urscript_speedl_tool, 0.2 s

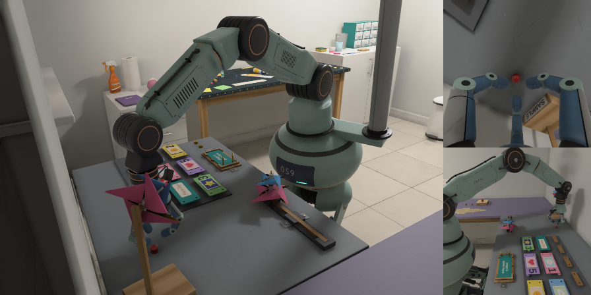R -174 482 591, 0 100 0, 62 0 -79, 31, tips 0 -23 133, 21 12 133, -21 11 132. Base. Camera 1301, -2 41 91, 100 4 0

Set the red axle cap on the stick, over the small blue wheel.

speedl(in_tool([-0.004, 0.000, 0.030, 0.00, 0.00, 0.00]), a=5)
rq_move(200)
set_thumb([0.000, 0.011, -0.003])
set_index([-0.006, -0.004, -0.004])
set_middle([0.006, -0.003, -0.003])
set_base([0.000, 0.000, 0.00])
